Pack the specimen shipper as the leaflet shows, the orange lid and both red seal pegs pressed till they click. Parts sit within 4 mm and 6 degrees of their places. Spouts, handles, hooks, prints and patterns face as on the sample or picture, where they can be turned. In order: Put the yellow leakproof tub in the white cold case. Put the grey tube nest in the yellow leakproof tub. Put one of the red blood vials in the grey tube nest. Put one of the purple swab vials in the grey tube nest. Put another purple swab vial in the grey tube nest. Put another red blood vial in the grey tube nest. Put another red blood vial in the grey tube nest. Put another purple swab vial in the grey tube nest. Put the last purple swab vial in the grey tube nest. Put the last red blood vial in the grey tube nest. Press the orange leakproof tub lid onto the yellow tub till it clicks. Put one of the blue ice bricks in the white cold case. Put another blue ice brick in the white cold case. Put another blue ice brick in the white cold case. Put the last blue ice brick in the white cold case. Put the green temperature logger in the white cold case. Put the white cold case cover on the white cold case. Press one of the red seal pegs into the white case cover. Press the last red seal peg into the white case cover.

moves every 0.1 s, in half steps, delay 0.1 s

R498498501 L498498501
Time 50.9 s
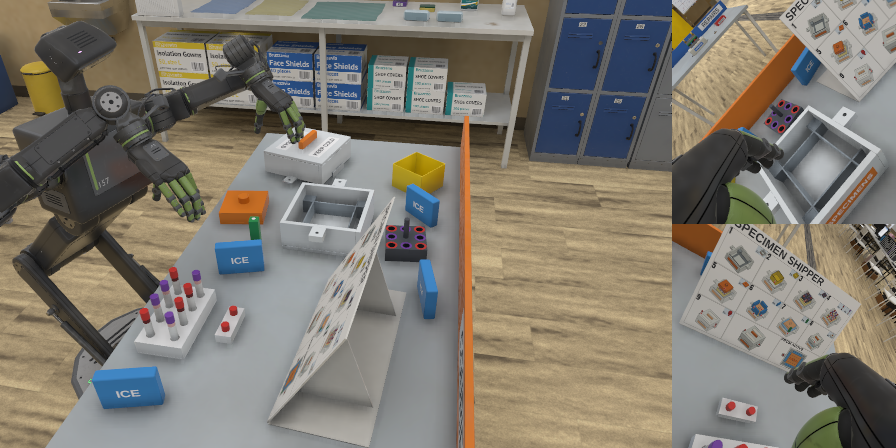C534 R422648480499600500586501450096t515488623i521606624m504606625r487607622l472604602e343629452 L464651572500600501413500549096t515512623i521394624m504394625r487393622l472396602e441637651

R498494501 L498494501
R498484501e500486500 L498484501e500486500
R498470501e500472500 L496470499e500472500
R496458501e500462500 L496458499e500462500
R496452499e501458502 L498452501e501458498
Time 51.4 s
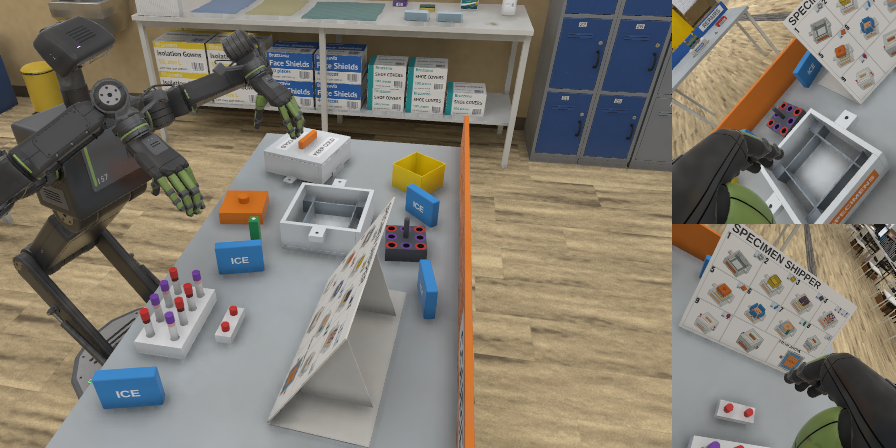C534 R423643480499600500586501450096t515488623i521606624m504606625r487607622l472604602e343626452 L463646572500600501413500549096t515512623i521394624m504394625r487393622l472396602e441634651

R498448499e501456502 L498448501e501456498
R498454501e502458501 L498454501e501458498
R498456501e502458499 L498454501e501458498
R498456501e500458500 L498454501e500456500
R496460501e500460500 L498458501e500460500
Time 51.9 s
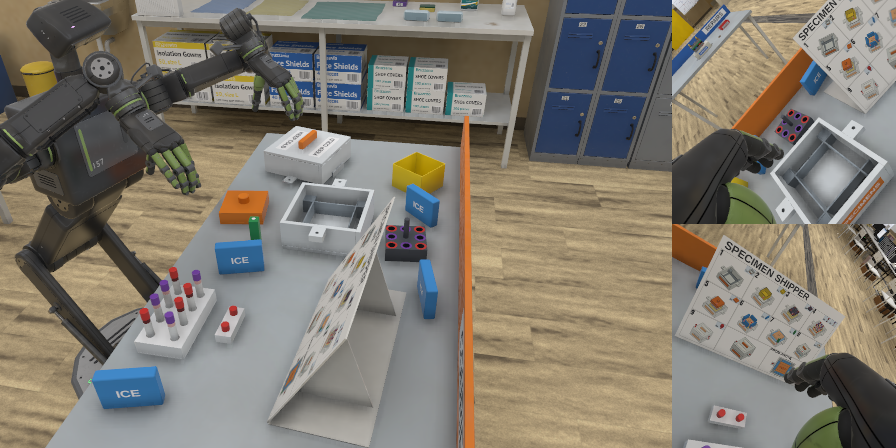C534 R423631480499600500586501450096t515488623i521606624m504606625r487607622l472604602e344615452 L464634572500600501413500549096t515512623i521394624m504394625r487393622l472396602e441623651

R496460501e500462500 L496460501e500462500
R498458501e500462500 L496458501e500462500
R498460501e500462500 L496460501e500462500
R496462501e499464498 L498462499e502462499
R496460499e499462498 L498460499e502460499
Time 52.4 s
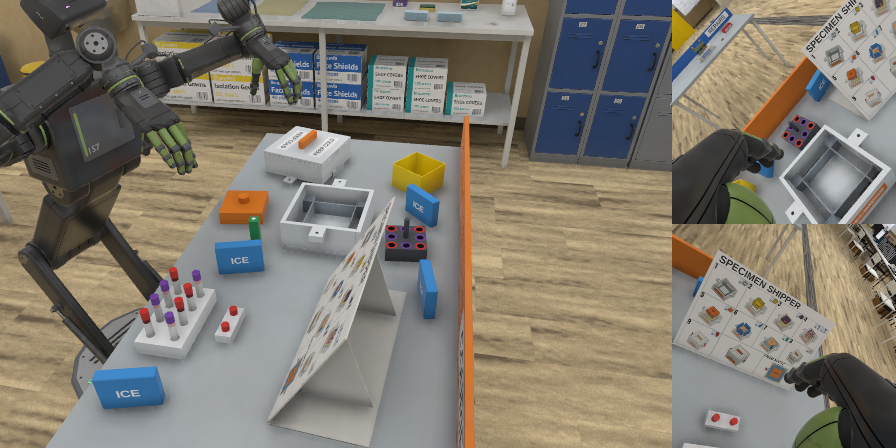C534 R423620480499600500586501450096t515488623i521606624m504606625r487607622l472604602e344604452 L464623572500600501413500549096t515512623i521394624m504394625r487393622l472396602e441612651

R498456499e500458500 L498456501e500458500
R498458501e500460500 L498458501e500460500
R496464501e502464499 L496464501e501464502
R496478501e499474498 L496476501e501472502
hold
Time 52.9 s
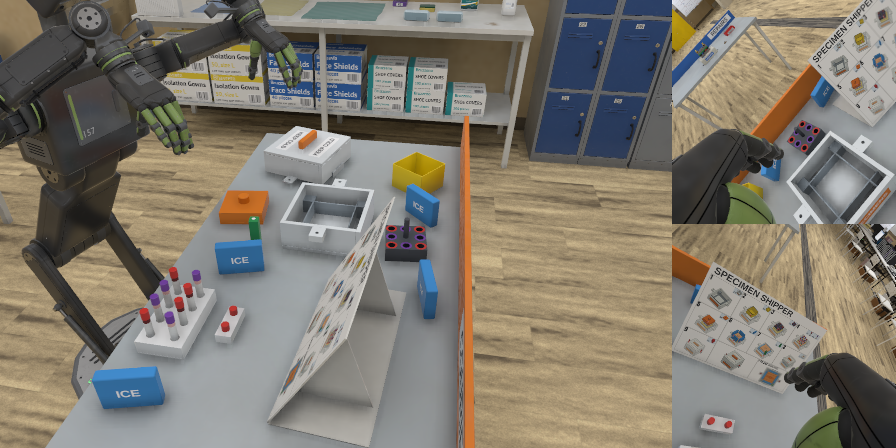C534 R422610480499600500586501450096t515488623i521606624m504606625r487607622l472604602e343593452 L464613572500600501413500549096t515512623i521394624m504394625r487393622l472396602e441601651

hold
hold
hold
hold
R498496501 Li500499500
Lt500505498i500494497m500497498r500499500
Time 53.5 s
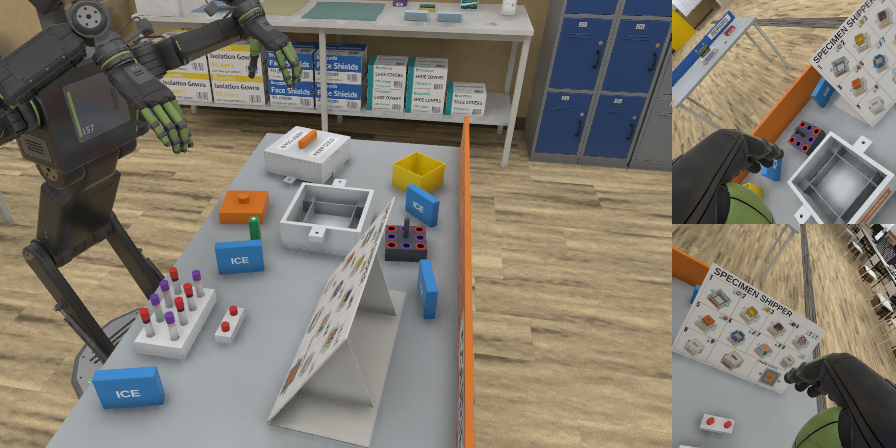C534 R422610480499600500586501450096t515488623i521606624m504606625r487607622l472604602e343592452 L464613572500600501413500549096t515512623i521394624m504394625r487393622l472396602e441600651

Lt499512494i500487493m500490494r500494497l500497498
Lt499518489i500481488m500486491r500490494l500493495
Lt502520486i500481487m500480486r500481487l498485488
Lt499512490i500486488r500486489l498484486
Lt500506494i500492492m500491492
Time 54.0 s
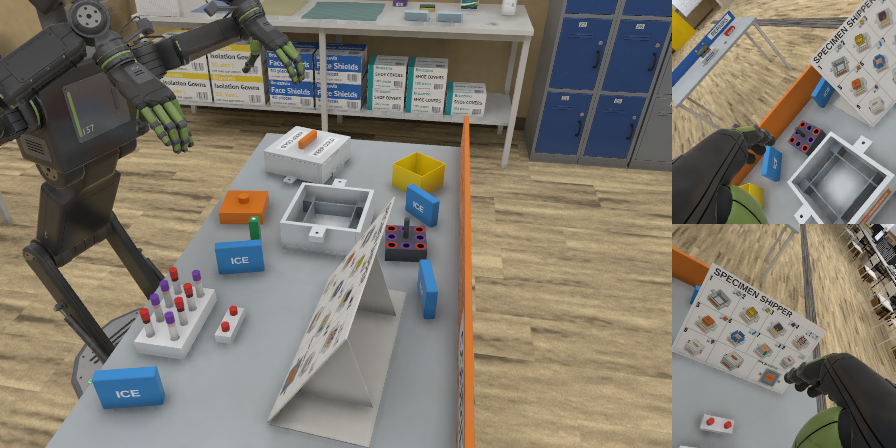C534 R423610480499600500586501450096t515488623i521606624m504606625r487607622l472604602e343592452 L464613572500600501413500549096t516533611i521375613m504376613r487378612l471386595e441600651

Lt500502497i500497496r500493494
Lr500495496l499496495
Lm500499500
R497498503502500499500
R498500509506500498500
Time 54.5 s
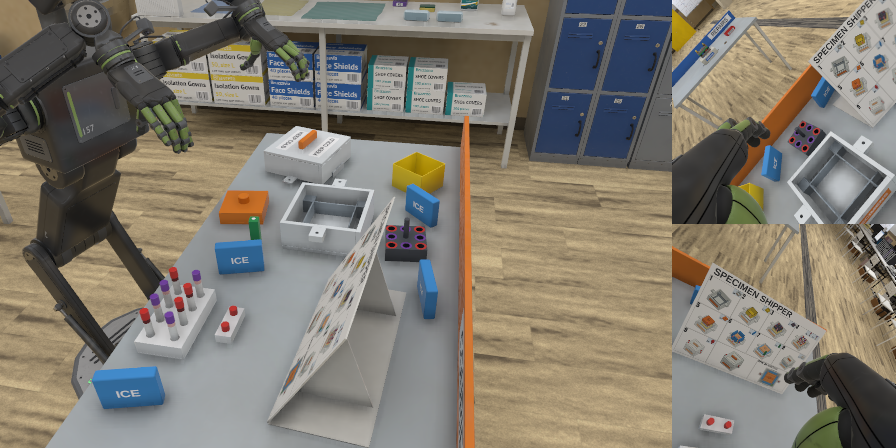C534 R423610480499600500586501450096t515488623i521606624m504606625r487607622l472604602e343592452 L464613572500600501413500549096t516536606i521371607m504370608r487369605l470376585e441600651

R498504515512500498500e498500499
R498508521520500498500e495500497
R498508530527502498500e493502496
R499508538533502499500e495504497
R499506544539504499500e493504496
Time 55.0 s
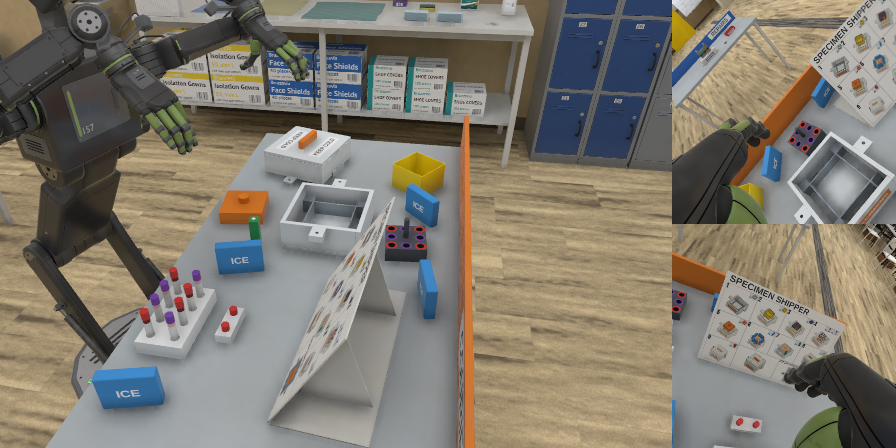C534 R423612487501598517586508450096t515488623i521606624m504606625r487607622l472604602e342592451 L464613572500600501413500549096t516536606i521371607m504369608r487369605l469376585e441600651

R498502549546506501500e490504495
R496498556552508501500e488504495
R495492560559510503500e486506494
R495482562566514505500e486506494
R495470560572518510500e485510492
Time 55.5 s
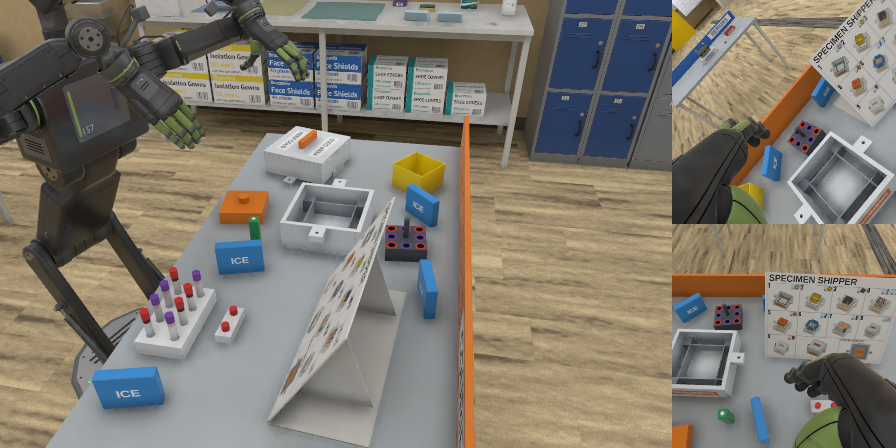C534 R423611503503579561582533453096t515488623i521606624m504606625r487607622l472604602e339593450 L464613572500600501413500549096t516536606i521371607m504369608r487369605l469376585e441600651

R496460557579522512500e483508493
R500448550584526517500e481508493
R503436539590530521500e481508493
R507426523595532526500e479510492
R514418504599534531500e479510492
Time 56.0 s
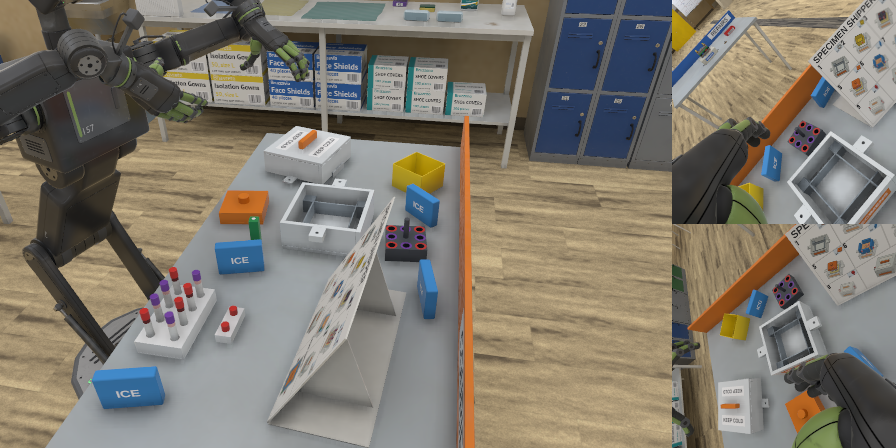C534 R424596518516517597565573477096t515488623i521606624m504606625r487607622l472604602e334595448 L464613572500600501413500549096t516536606i521371607m504369608r487369605l469376585e441600651

R521418481603534536500e479510494
R527422458604536542500e477510494
R532424434609538545500e475512493
R534432411613538543500e473510493
R533446386618540544500e469512493
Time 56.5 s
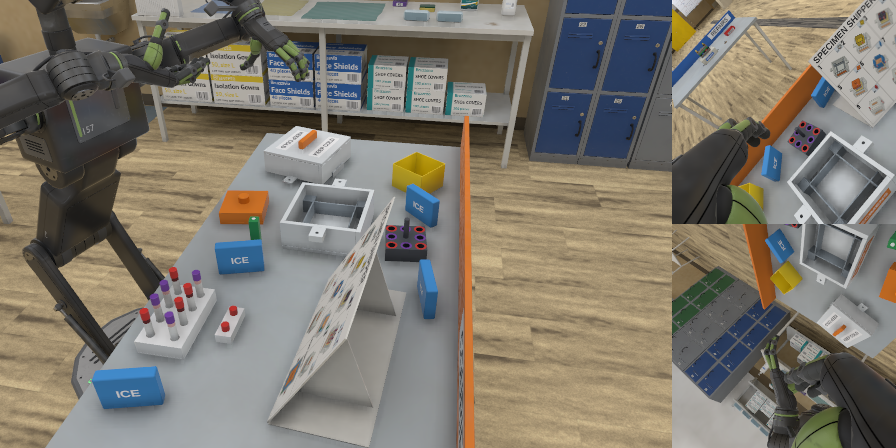C534 R434573506555445562536583542096t515488623i521606624m504606625r487607622l472604602e327597446 L464613572500600501413500549096t516536606i521371607m504369608r487369605l469376585e441600651

R526462365619542544500e465514494
R515480347623544543500e461512495
R501502341622544539500
R486526348619544535500
R473552360616542532500
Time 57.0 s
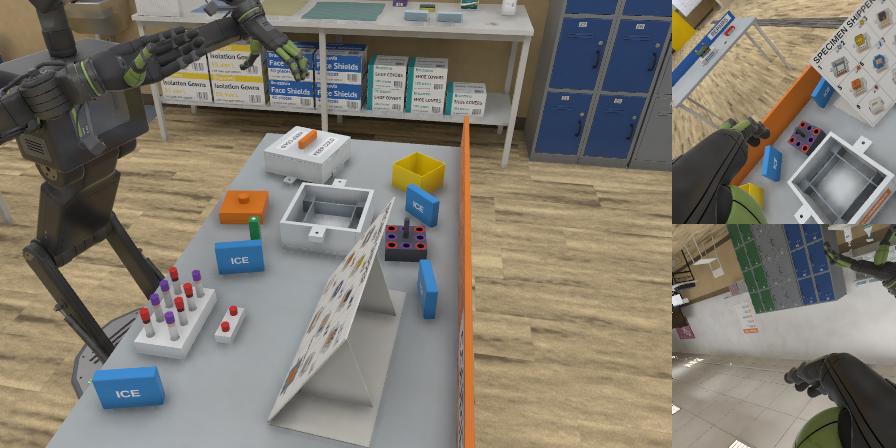C534 R440568464584456467544518588096t515488623i521606624m504606625r487607622l472604602e317600445 L463613572500600501413500549096t516536606i521371607m504369608r487369605l469376585e441600651

R460572374614542531500
R452588395607540529500
R444596418602540528500
R438602439598538527500
R432602460591538525500
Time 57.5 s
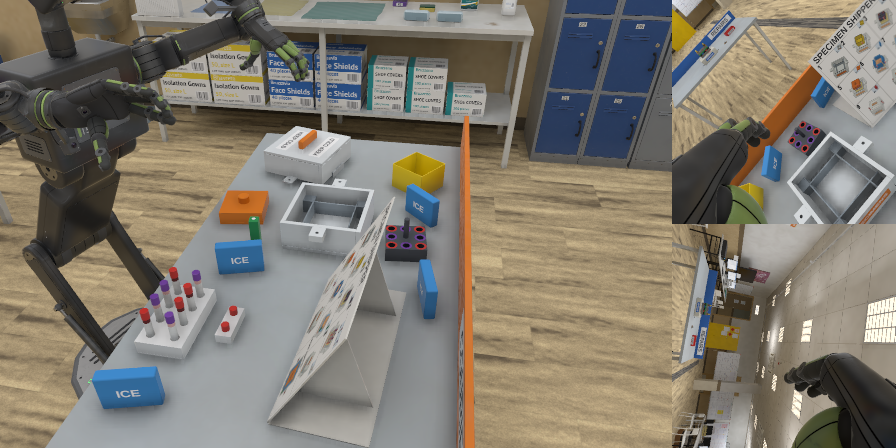C534 R427594433563536431577458548096t515488623i521606624m504606625r487607622l472604602e306604445 L463613572500600501413500549096t516536606i521371607m504369608r487369605l469376585e441600651

R430598475583538525500
R430594488576536525500e470508505
R432594495570534525500e475504506
R433590499562534525500
R434588501556534527500
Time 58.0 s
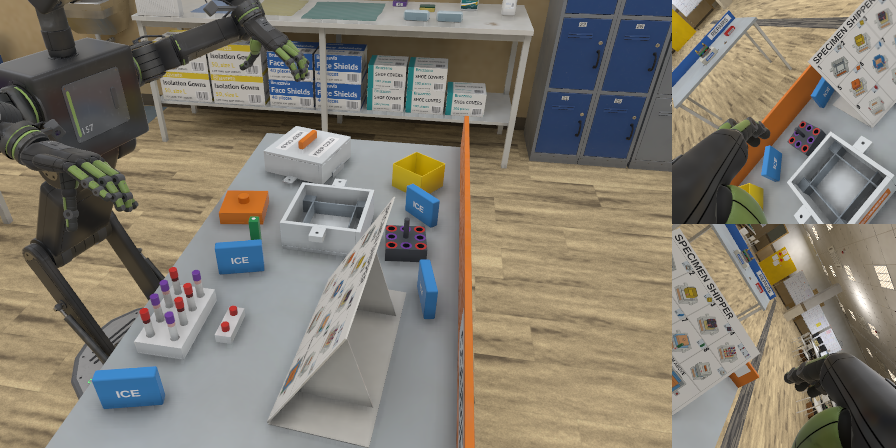C534 R407623429529588462593464487096t515488623i521606624m504606625r487607622l472604602e297607446 L463613572500600501413500549096t516536606i521371607m504369608r487369605l469376585e441600651

R440580503547532526500
R445568504540530522500
R454554505531524520500
R462540507524518516500
R473528506516514512500
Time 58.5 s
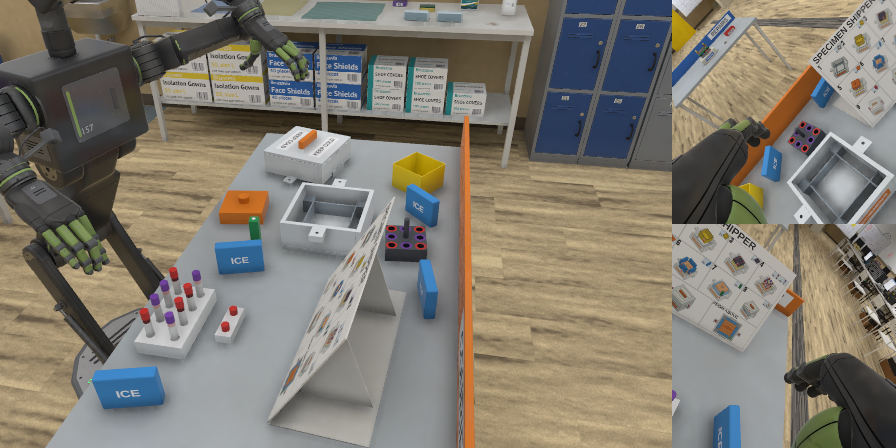C534 R391642431504600495589494454096t515488623i521606624m504606625r487607622l472604602e293611447 L463613571500600501413500549096t516536606i521371607m504369608r487369605l469376585e441600651

R483516505511508507500
hold
hold
hold
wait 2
R499494502
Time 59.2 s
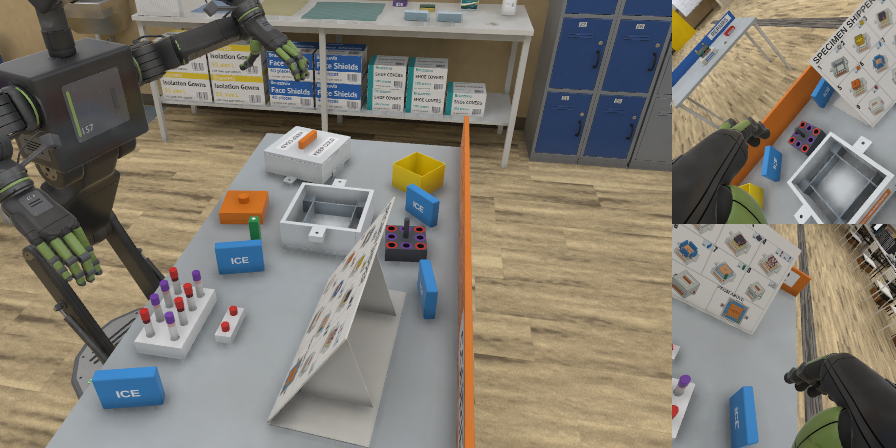C534 R388645432499600501586501450096t515488623i521606624m504606625r487607622l472604602e292612447 L463613572500600501413500549096t516536606i521371607m504369608r487369605l469376585e441600651

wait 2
R499496502
hold
Lt499497503i500504504m500505504r500505504l502505505
L504498505t499495505
L509500510i500505504m500505504r500505504l502505505
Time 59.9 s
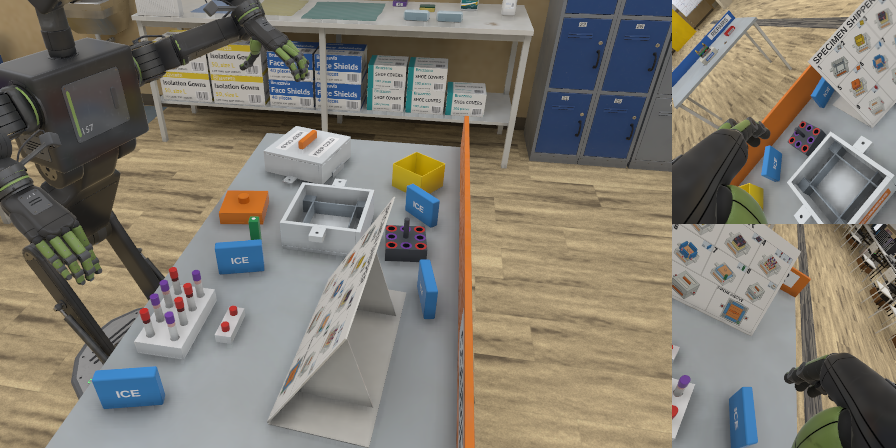C534 R388645432499600501586501450096t515488623i521606624m504606625r487607622l472604602e292611447 L463613572500600501413500549096t515536607i521371608m504370609r487370605l470377586e441600651

L518514520500502500500t500496503i500506504m500505504r500504504
L529534527t500497503i500505504r500504504
R499498504 L539556534500502500500t500497502
L546570541500504500500i500499499
L549580544t500494503i500503502m500503502l499497497
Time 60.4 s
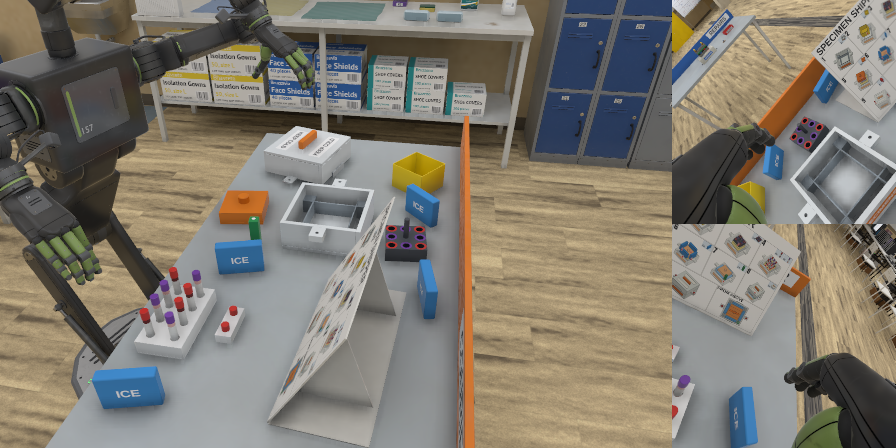C534 R388645432499600501586501450096t515488623i521606624m504606625r487607622l472604602e292611447 L470620576500600501414500551096t515529613i521379614m504378615r487377612l472385594e439605657

L549586544499504498500t500499500i500500501m500501500
L549586544498504499500t500495503i500504502m500502501
L548586542498504501500t500502499i500499499m500499500
L548588542500504500500m500499500
L547588540
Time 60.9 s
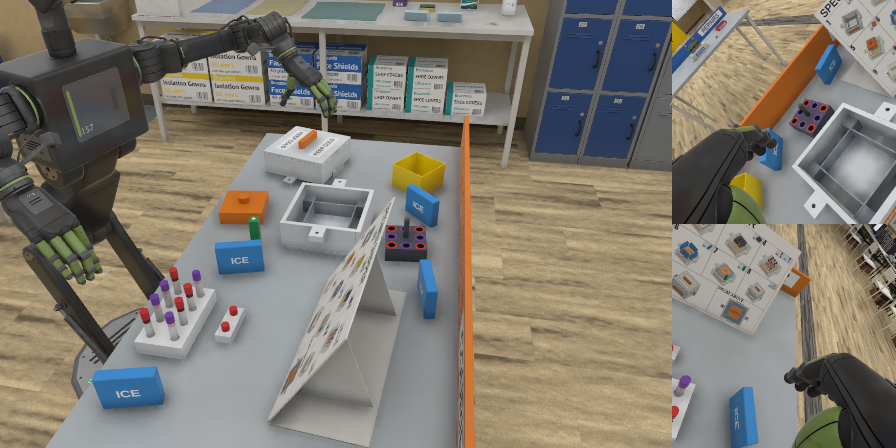C534 R388645432499600501586501450096t515488623i521606624m504606625r487607622l472604602e292611447 L483643588500600500416500554096t515525616i521381616m504380616r487378612l472384594e433615668

L548590542499502498500
L547588540499504498500e491510513
L548588542e493510506
L547586540499504498500
L544586537500504500500
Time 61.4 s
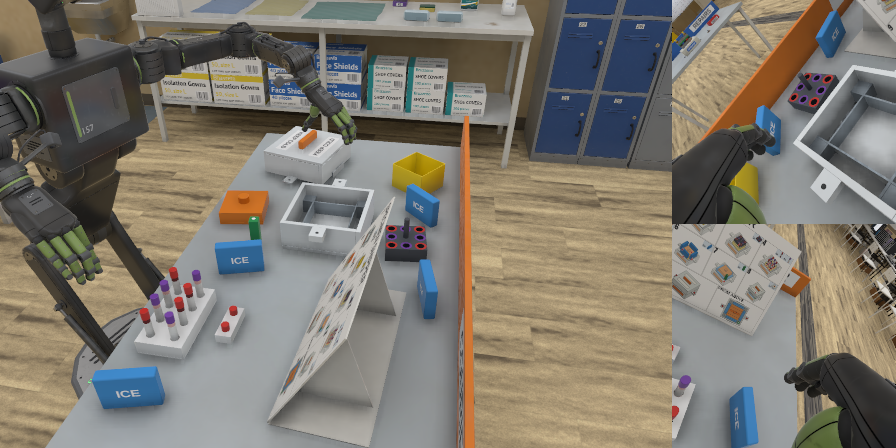C534 R388645432499600501586501450096t515488623i521606624m504606625r487607622l472604602e292612447 L497667598500600500418500557096t515527614i521379614m504379616r487378612l472384593e429619671

L542582536
L534570531500502500500
L526558526499502498500
L517536516
L509522510
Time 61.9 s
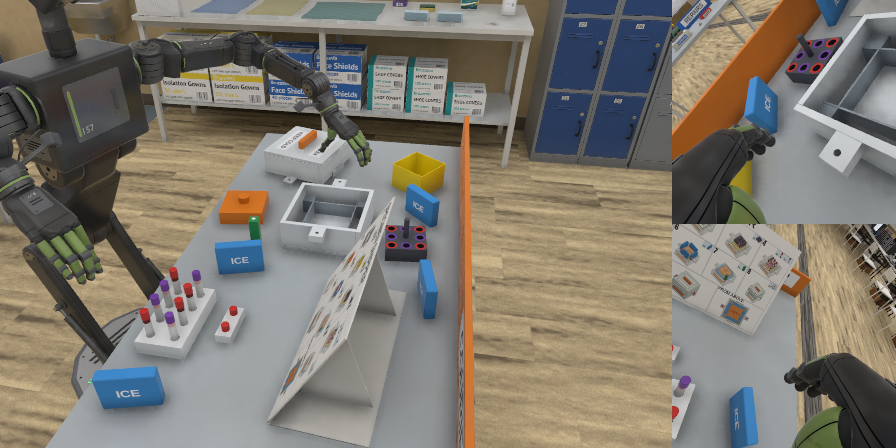C534 R388645432499600501586501450096t515488623i521606624m504606625r487607622l472604602e292612447 L507688607500600500419499559096t515527614i521379614m504379616r487378612l472384593e431625669

L503508503
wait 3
L498498501
hold
L496496501
hold
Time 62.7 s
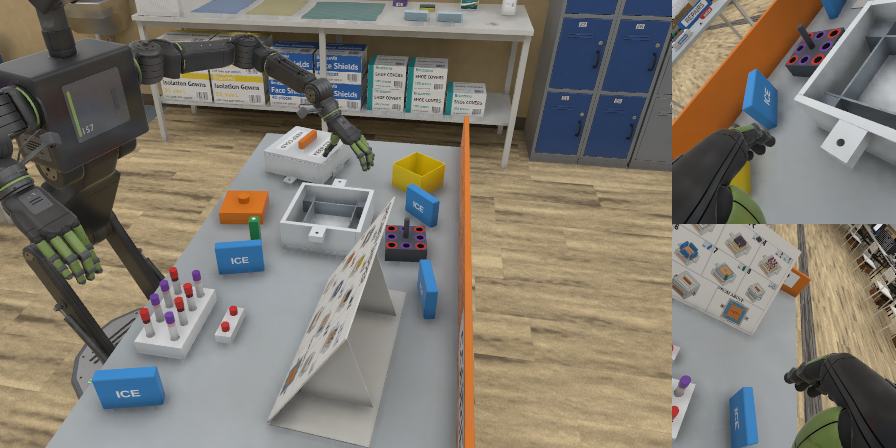C534 R388645432499600501586501450096t515488623i521606624m504606625r487607622l472604602e292612447 L509691608500600500419500559096t515527614i521379614m504379616r487378612l472384593e432626668

hold
hold
B501502499
B503509496
B507521492
B512532487
